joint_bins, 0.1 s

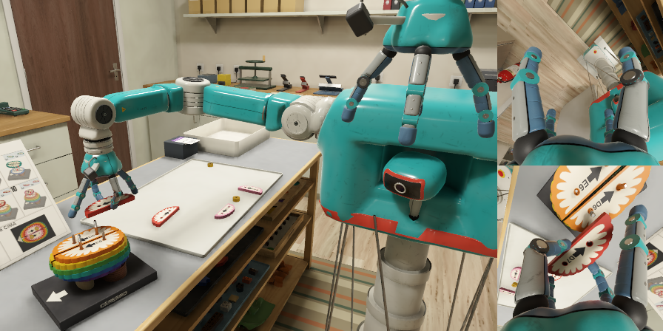R joints -2 96 2 85 -84 90 -85, 337 -642 176, -1 -1 -100, -18 -98 1, 38, tips 0 -26 122, 84 0 118, 0 25 122, -77 0 122. L joints 123 19 -62 55 -69 114 -20, 418 -18 457, 0 0 -100, 0 -100 0, 126, tips 0 73 123, 73 0 123, 0 -73 123, -73 0 123. Torso joints 415. Base. Camera 865 -6 550, -84 -42 -35, -45 89 1

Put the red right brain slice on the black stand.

155 119 112 115 118 137 128 47 128 128 128 128 128 128 128 127 127 128 128 128 128 128 128 128 128 128 128 255 128 128 128 128 128 128 128 128 128 128 128 128 128 128 128 128
